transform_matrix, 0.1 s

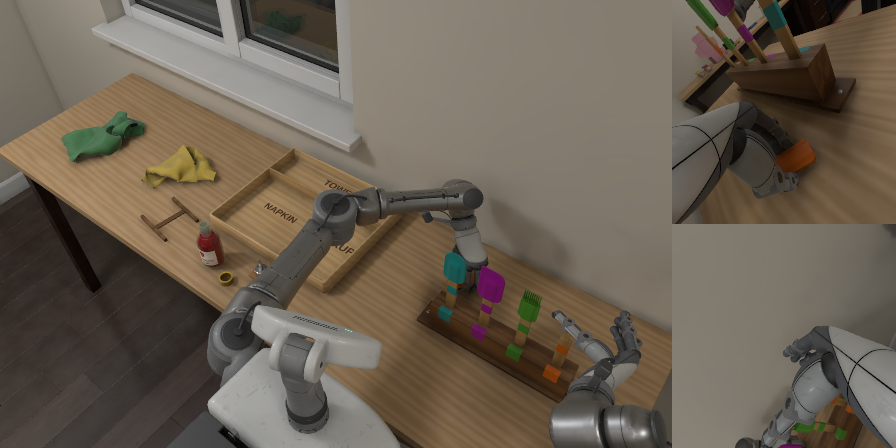R 462 -291 412, 69 72 -6, 67 -67 -32, 104, tips 9 -10 133, 25 112 135, 7 113 135, -11 113 131. L 701 64 16, -2 2 -100, 50 87 1, 33, tips 14 -25 134, 26 -74 136, 7 -75 135, -11 -44 69. Base. Camera -252 -381 1285, 51 48 -72, 64 -77 -5
right matrix: 0.271 0.667 0.694 0.462 -0.178 -0.673 0.717 -0.291 0.946 -0.318 -0.063 0.412; gripper: 0.104; thumb: 0.009 -0.010 0.133; index: 0.025 0.112 0.135; middle: 0.007 0.113 0.135; ring: -0.011 0.113 0.131
left matrix: -0.868 0.495 -0.025 0.701 0.495 0.869 0.023 0.064 0.033 0.008 -0.999 0.016; gripper: 0.033; thumb: 0.014 -0.025 0.134; index: 0.026 -0.074 0.136; middle: 0.007 -0.075 0.135; ring: -0.011 -0.044 0.069
base: 0.000 0.000 0.000

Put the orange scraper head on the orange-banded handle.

right matrix: 0.271 0.667 0.694 0.463 -0.177 -0.674 0.717 -0.291 0.946 -0.317 -0.064 0.412
left matrix: -0.871 0.491 -0.005 0.703 0.491 0.871 0.018 0.063 0.013 0.013 -1.000 0.031; gripper: 0.018; thumb: 0.016 -0.045 0.129; index: 0.025 -0.063 0.132; middle: 0.007 -0.065 0.132; ring: -0.011 -0.044 0.066
